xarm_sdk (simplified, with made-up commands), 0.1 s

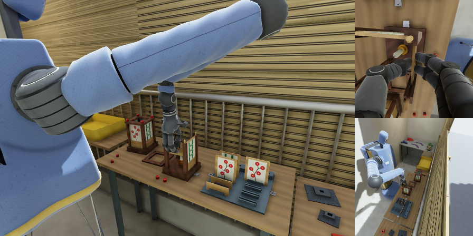R 552 -116 150, 14 2 -99, -96 -22 -15, 0, tips 0 -12 176, 15 10 177, -15 10 177. Base. Camera -55 -762 595, 67 68 -31, 70 -71 -4
arm.set_servo_cartesian([552.5, -116.0, 149.6, -171.6, -0.5, -77.3])
arm.set_gripper_position(0)
arm.move_thumb(0.0, -12.3, 175.9)
arm.move_index(15.2, 10.2, 177.3)
arm.move_middle(-15.2, 10.0, 177.4)
base.move(0.0, 0.0, 0.0)

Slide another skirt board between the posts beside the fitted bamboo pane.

arm.set_servo_cartesian([551.7, -116.2, 130.1, -165.6, -0.5, -77.3])
arm.set_gripper_position(1)
arm.move_thumb(0.0, 1.0, 169.8)
arm.move_index(15.2, 0.9, 173.4)
arm.move_middle(-15.2, 0.2, 173.5)
